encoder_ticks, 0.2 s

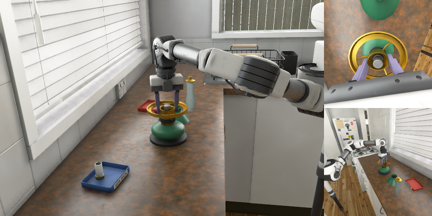R joints -52 113 83 98 66 93 -153, 735 -4 119, 0 0 -100, -97 -26 0, 54. Torso joints 582. Base. Camera 573 1006 513, 16 -92 -36, -99 -16 -4
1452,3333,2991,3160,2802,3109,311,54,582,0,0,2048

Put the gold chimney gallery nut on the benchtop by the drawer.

1454,3335,2996,3162,2802,3104,122,41,581,0,0,2048
